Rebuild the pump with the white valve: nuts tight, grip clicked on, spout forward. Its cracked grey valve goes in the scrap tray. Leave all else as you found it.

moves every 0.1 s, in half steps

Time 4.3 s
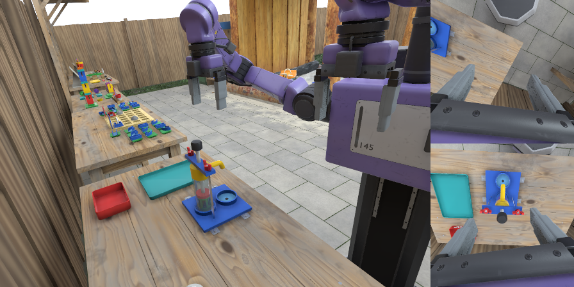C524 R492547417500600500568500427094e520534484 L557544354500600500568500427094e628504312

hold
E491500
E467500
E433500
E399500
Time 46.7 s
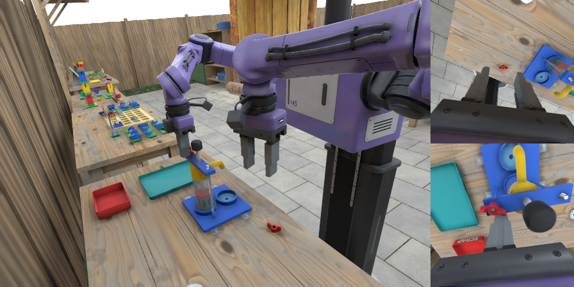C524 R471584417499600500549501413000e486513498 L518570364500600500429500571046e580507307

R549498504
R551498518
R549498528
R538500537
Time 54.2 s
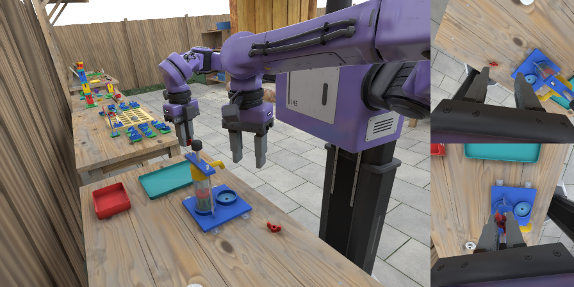C524 R470576423500600500571500570017e486523506 L512568372500600500415500553046e570504312

R393500505500494500500 L426480592500428500500
R397550505500494500500 L426480592502428501500
R417590505 L426480592502426501500
R439620504499494502500e490568487 L426480592502426501500
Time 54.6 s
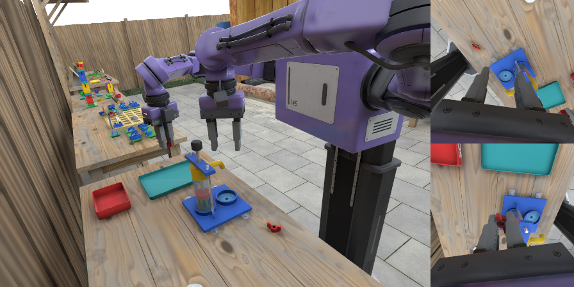C524 R455580424501600500569499572017e484527502 L500565386501600500401501516046e556501324

R455634502499494502500e492570488 L426480592500426500500
R463640504499494502500e495574487 L426480592499426502500e452502564
R466642502e498570484 L427484590499428502500e438504595
R466642502499496502500e500570480 L433498582501434503500e446508588
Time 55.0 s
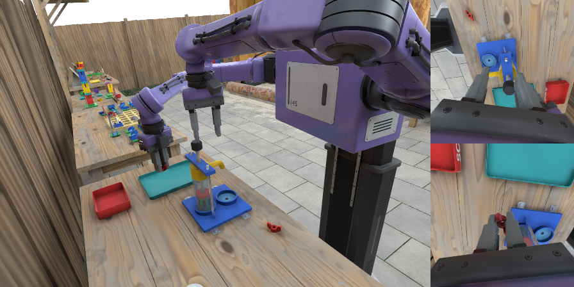C524 R448601424501600500567499574017e483538500 L489562400500600500403500476046e544501338

R469642501499494502500e501566474 L442518571500442500500
R473636501e503564473 L461552548502460501500
R480626500e507562475 L477576527
R487600499 L490578509
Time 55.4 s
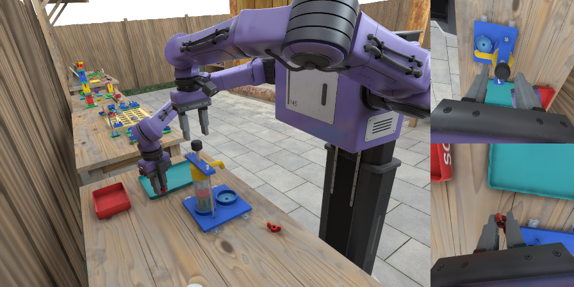C524 R443622425501600500565499576017e483548496 L481568410501600500412501452046e537505348

R495574498 L497566501
R500544500 L500540500
L502520501
hold
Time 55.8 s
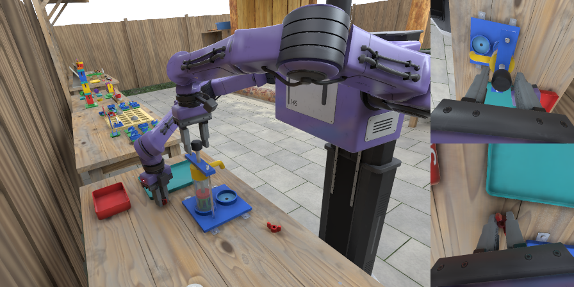C524 R443632424500600500565500576017e484553494 L481576410500600500413501451046e536509348

hold
hold
R500500500500498500513 L500500500500500500460
L500500500500500500460
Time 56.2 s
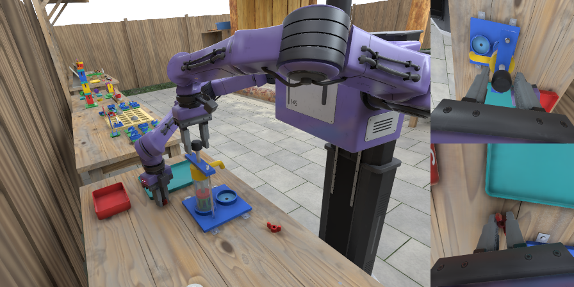C524 R443632424500600500565500576019e484553494 L481576410500600500413500451032e536509348

L500500500500500500468
hold
R500496500 L500496500
R500474500 L500480500
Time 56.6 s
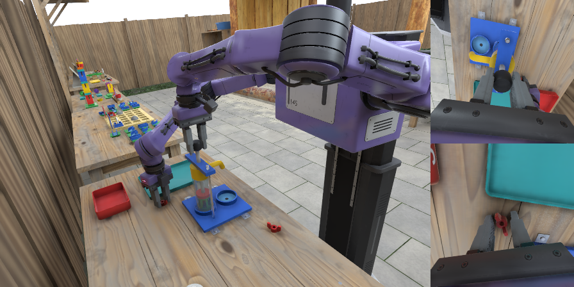C524 R443632425500600500564500577030e484553494 L481576410500600500413500451031e536509348

R502448501499498502500 L500460500
R506426511497484507500e499468541 L502442501
R515416526493464516500e506466570 L502434501
R524412545492436529500e523470611 L502442501
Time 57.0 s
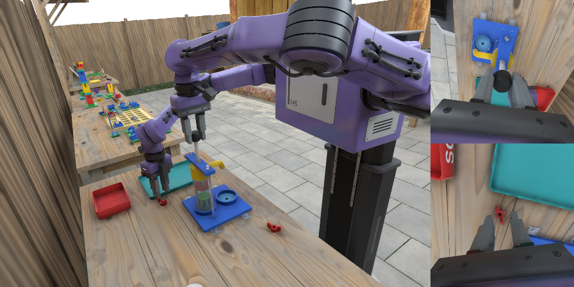C524 R444621427495600497556505583030e484549499 L481568410500600501413500451031e537506348

R532412562490414542536e541472639 L502456501
R538410572493400551500e560474651 L502468501
R542410578498396558500e576476650 L502472501
R542408578506396562500 L500468500
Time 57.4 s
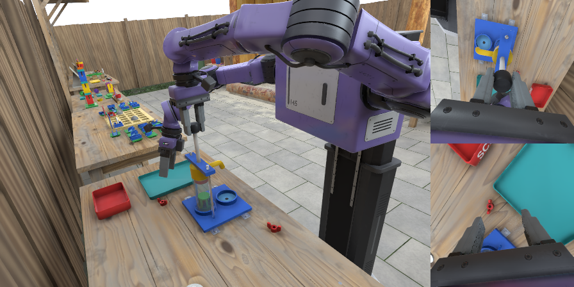C524 R449606438472595485503517599066e492544522 L481562410500600500413501451031e538503349

R543410576511400564500 L500460500
R537420565513416558500 L500452500
R532436551513434550500 L500450500
R520460533510458531500 L500462500
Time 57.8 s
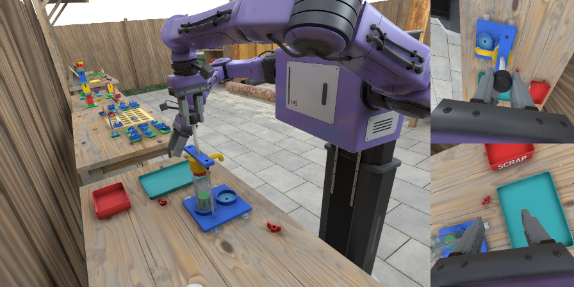C524 R455594448453584473456504590066e507540540 L481555410500600500413500451031e539500350

R511480516506478516500
hold
hold
hold
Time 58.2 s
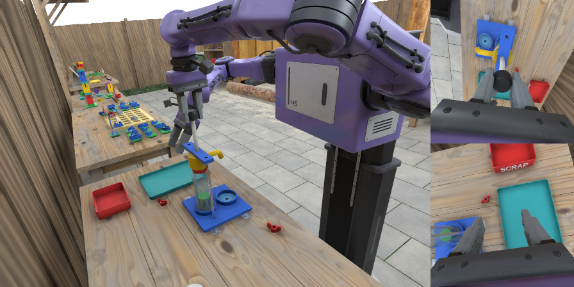C524 R456593449451583472450500587066e511539543 L481554410500600500413501451031e540499351

hold
L526498511
R501496498 L550498520
R510480483 L586498514
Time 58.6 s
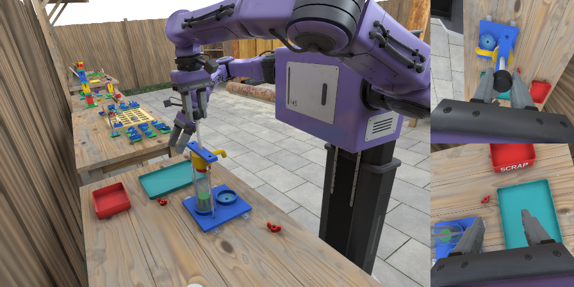C524 R456592449451583472450500587066e511539543 L485554412500600500413500451031e541498350

R522460466 L607498495
R537434440 L612498455
R548418421 L604500419
R558416403e428488426 L591500394
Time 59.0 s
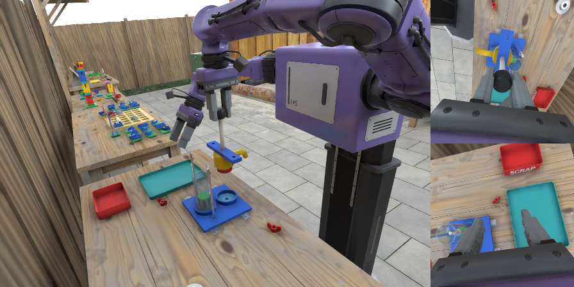C524 R461582440451582472450500587066e505538539 L501554405499600501413500451031e548497338

R563428392 L583500381
R571452385 L580500378
R572478381 L580500378
R571512385e429492370 L580500378
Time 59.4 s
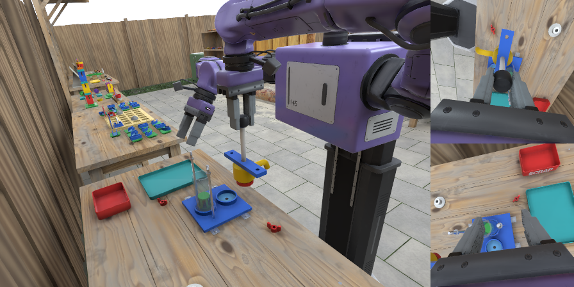C524 R472575422451583472450500587066e492535524 L514554386500600501413500451031e562498321

R562542399e443510381 L581500376
R546574426e465534410 L581500376
R528596456e482546442 L580500378
R515610480e494554473 L579500380
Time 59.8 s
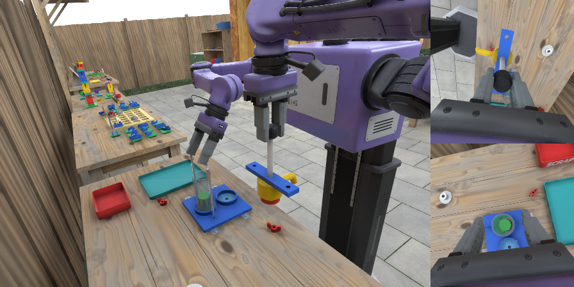C524 R479586410451583473451500587066e485538507 L526554367499600501413500451031e583503308

R508612492e501558487 L577500385
R503594499e504548495 L567500398498500499500
R502572501e505538498 L555500420
R500542500 L533500449
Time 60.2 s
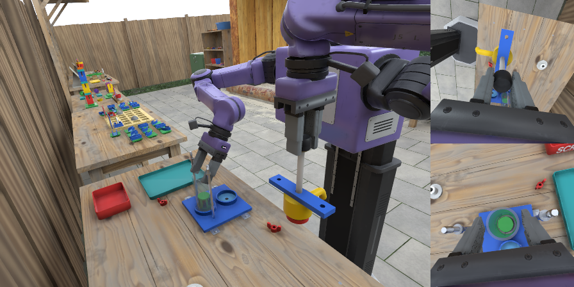C524 R480601410451583472450500587066e485546506 L537554351499600501413500451031e602513302

L518500475
hold
hold
hold
R502500501
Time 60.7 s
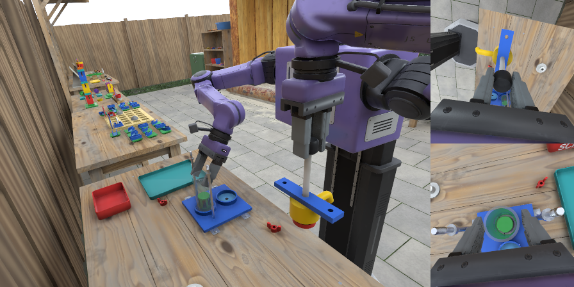C524 R479603410451583472450500587066e485547506 L538554349500600500413500451031e605515301

R502500501500500500460
R502500501500500500460
R499500502500500500460
R500500500500500500490
R500490500500500500490
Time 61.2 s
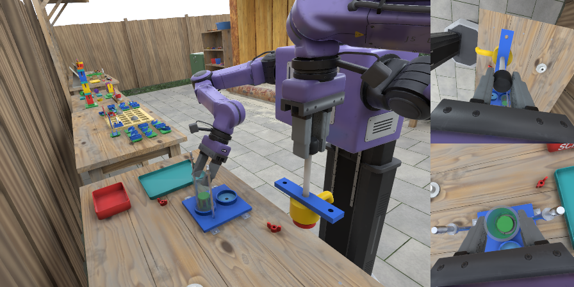C524 R480603410451583472450500587055e485547506 L538554349500600500413500451031e605515301

R500472500500500500490
R500452500
R500434500e497472501
R500430500
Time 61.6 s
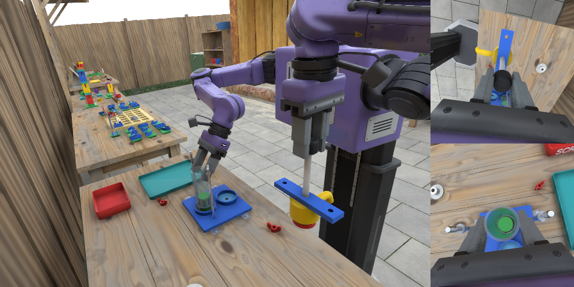C524 R479597410451583472450500587055e485544506 L538554349500600500413500451031e605515301

R500434500
R499450502
hold
hold
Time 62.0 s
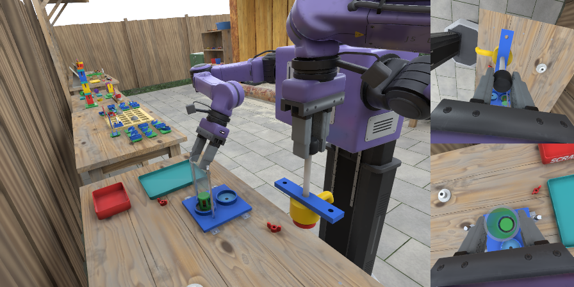C524 R479588410451583472450500587055e485540506 L538554349500600500413500451031e605515301

hold
R500498500
hold
R498496499
R483490490
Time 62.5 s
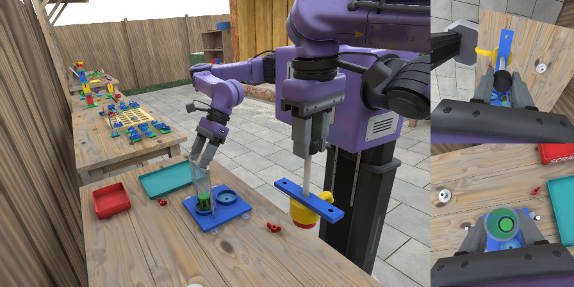C524 R479587410451583472450500587055e485540506 L538554349500600500413500451031e605515301

R461478479
R436466463e493492477
R414460451e490490467
R397470446e491502457
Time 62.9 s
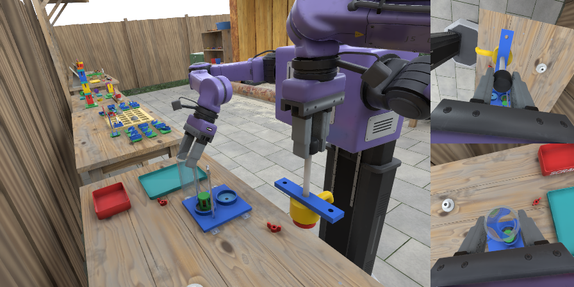C524 R469583404451583472450500587055e484538503 L538554349500600500413500451031e605515301

R387490448e492510459
R387524459e495526463
R393556470
R400580478
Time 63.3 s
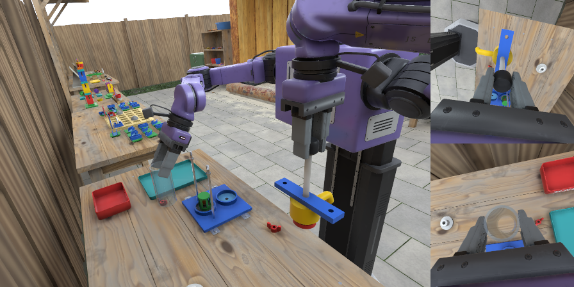C524 R452587397452583472450500587055e483541497 L538554349500600500413500451031e605515301

R407590483
R421594485499500502500e502544475
R439592490e503542477
R463578495e505538485
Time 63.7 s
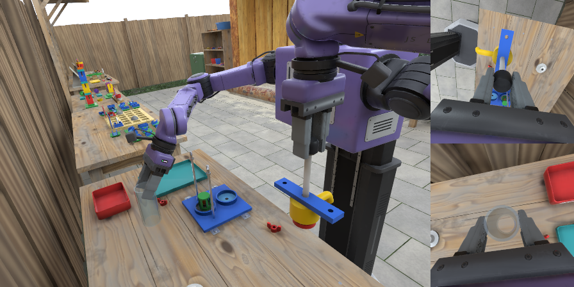C524 R439601395451583472451500587055e483547492 L538554349500600500413500451031e605515301

R483558499e504528491
R496536500 L502498501
hold
hold
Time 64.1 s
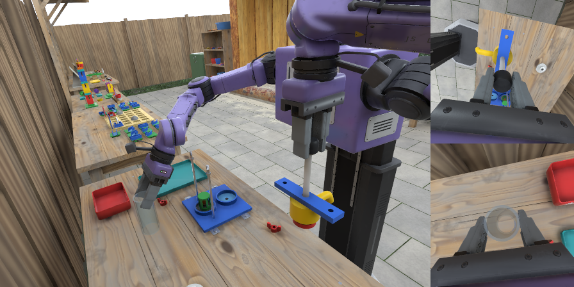C524 R438607394451583472450500587055e483551491 L538554349500600500413500451031e605515301

hold
hold
R502500501500500500511
hold
hold
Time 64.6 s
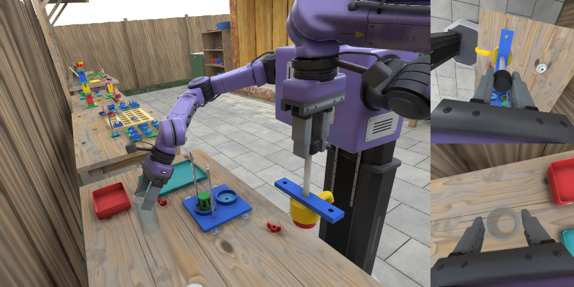C524 R438607394451583472450500587066e483551491 L538554349500600500413500451031e605515301

hold
R500496500
R500476500
R500454500
R507432503e496472509
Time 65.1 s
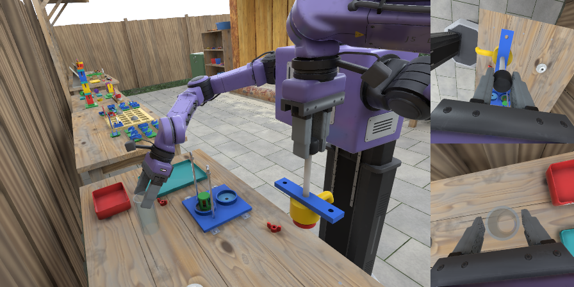C524 R438604394451583472450500587066e483549491 L538554349500600500413500451031e605515301

R516420507e496468514
R541410516e498462525
R566408525e500460535
R590412533e503462543
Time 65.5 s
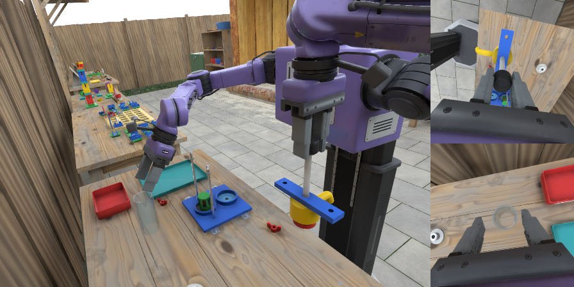C524 R443591396451582472450500587066e483544495 L538554349500600500413500451031e605515301

R606422538500500500486
R617442541
R622464545e507468538
R626492547e508484536
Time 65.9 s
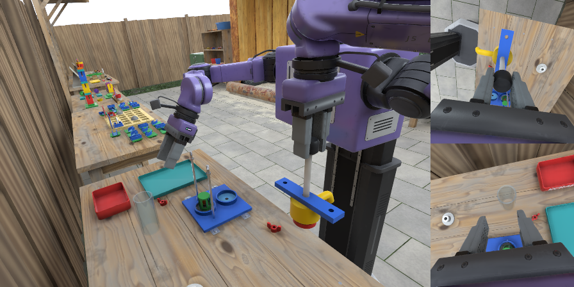C524 R460580402450582471450500587052e483538502 L538554349500600500413500451031e605515301

R622520545e508498527
R599550537e506516520
R573578528e506534507
R543600517e505546504
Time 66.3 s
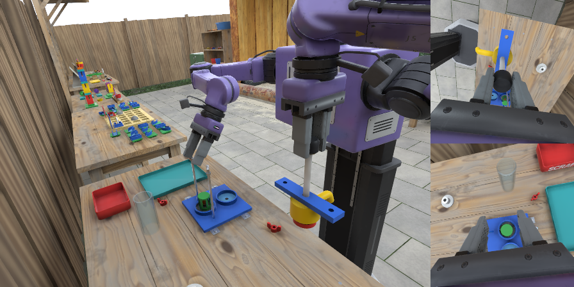C524 R477586409450582472450500587052e485539506 L538554349500600500413500451031e605515301

R523610508e505554498
R510612502e506556496
R504614502e508556497
R502612501e509554495
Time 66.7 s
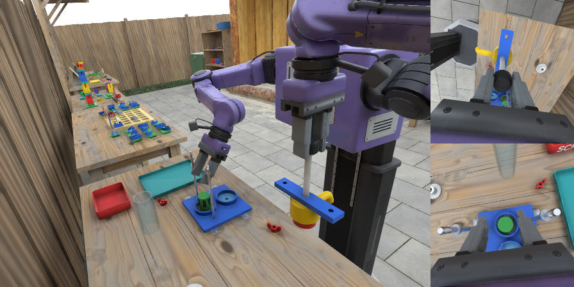C524 R479603410451582472451500587052e485548506 L538554349500600500413500451031e605515301

R502606501500500500500e509548491
R502586501e508540492
R502564501
R500538500
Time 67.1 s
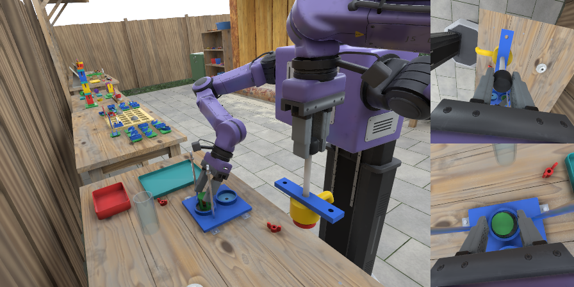C524 R479618410451582472451500587052e487555504 L538554349500600500413500451031e605515301

hold
hold
hold
hold
R502500501500500500460
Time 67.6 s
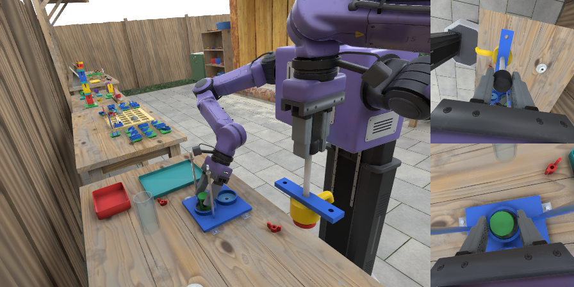C524 R479621410451582472451500587052e487556504 L538554349500600500413500451031e605515301

R502500501500500500460
R500500500500500500460
R500500500500500500490
R500496500500500500490
R500478500500500500490
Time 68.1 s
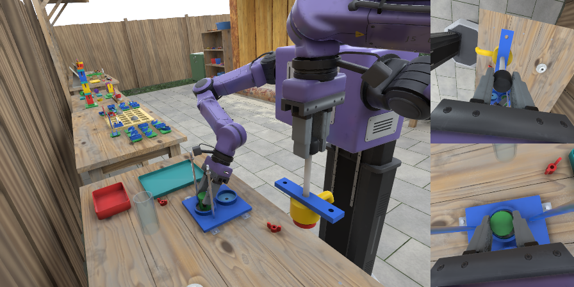C524 R480621410451582472451500587038e487556504 L538554349500600500413500451031e605515301

R500456500
R499438502e496474505
R499436502e496474509
R502454501
